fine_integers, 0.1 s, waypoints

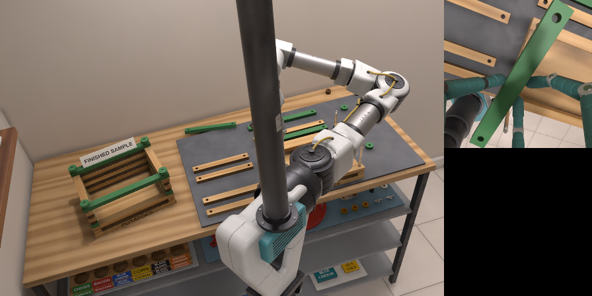R 323 -399 203, 0 0 -100, -66 -75 0, 27, tips 0 -24 199, 14 9 199, -16 10 199. Base. Camera -364 437 1144, 56 -50 -66, -73 -68 -11
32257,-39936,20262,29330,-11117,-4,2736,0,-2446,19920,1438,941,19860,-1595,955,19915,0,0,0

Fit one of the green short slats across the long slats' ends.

31040,-41325,19399,30155,-8699,-10,1307,0,-2134,19850,1367,803,19840,-1497,784,19853,-33,20,2
